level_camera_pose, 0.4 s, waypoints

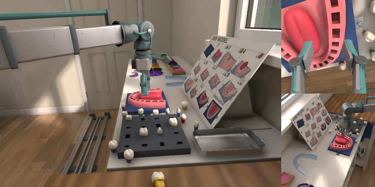R 6 255 706, 2 100 0, -23 0 -97, 49. Base. Camera 338, -2 36 93, 100 6 0
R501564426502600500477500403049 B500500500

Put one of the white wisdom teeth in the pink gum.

R490563395501600500421501439033
